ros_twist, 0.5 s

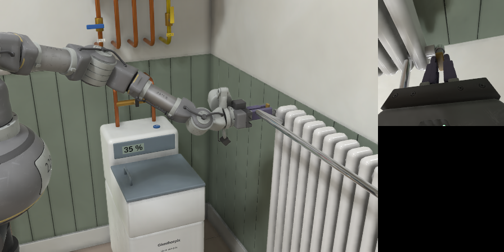R 805 192 893, 99 15 1, -15 99 0, 16. Camera 301 -1000 1386, 19 90 -39, 98 -22 -1

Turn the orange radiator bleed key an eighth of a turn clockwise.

twist: {linear: {x: 0.001, y: -0.005, z: 0.000}, angular: {x: 0.44, y: 0.08, z: 0.00}}
gripper: {position: 0.000}
